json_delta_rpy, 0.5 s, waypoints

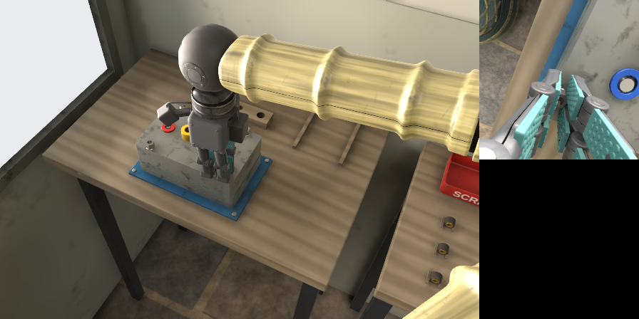R 575 -166 104, 0 0 -100, 99 -12 0, 9. Camera 116 -295 707, 62 12 -77, 20 -98 0

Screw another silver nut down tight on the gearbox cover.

{"arm": {"position": {"x": 0.3, "y": 0.6, "z": 1.7}, "rotation": {"roll": 0.0, "pitch": 0.1, "yaw": -59.7}, "grip": 0.00}}
